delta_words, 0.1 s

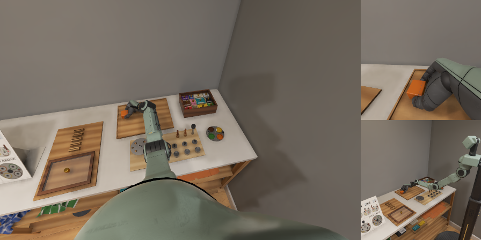R -389 752 660, -69 70 -15, -21 0 98, 28, tips 19 23 149, 19 86 150, 8 54 76, -13 51 68. Base. Head -19 52. Camera 786, 0 78 62, 100 0 0

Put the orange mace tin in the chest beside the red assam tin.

R up 7 close 15t501519496i503482496r500501500 B500500500
